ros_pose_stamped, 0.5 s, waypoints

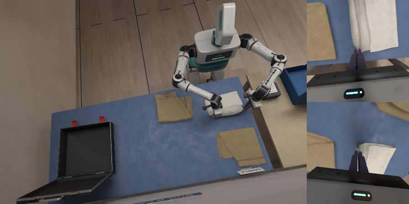R 562 -114 77, 9 14 -99, -100 -1 -10, 4. L 563 116 82, 10 -14 -99, -100 -1 -10, 4. Base. Camera 971 -492 1556, -38 -5 -92, 15 98 -12
right_pose: {position: {x: 0.5625, y: -0.1139, z: 0.0768}, orientation: {x: -0.710, y: 0.699, z: 0.016, w: 0.083}}
right_gripper: {position: 0.0043}
left_pose: {position: {x: 0.5627, y: 0.1157, z: 0.0823}, orientation: {x: 0.705, y: -0.704, z: 0.084, w: 0.016}}
left_gripper: {position: 0.0037}
base: {forward: 0.0000, left: 0.0000, turn_left: 0.000}

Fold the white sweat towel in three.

right_pose: {position: {x: 0.5182, y: -0.1147, z: 0.0902}, orientation: {x: -0.710, y: 0.692, z: -0.029, w: 0.129}}
right_gripper: {position: 0.0000}
left_pose: {position: {x: 0.5140, y: 0.1153, z: 0.0968}, orientation: {x: 0.699, y: -0.703, z: 0.130, w: -0.034}}
left_gripper: {position: 0.0000}
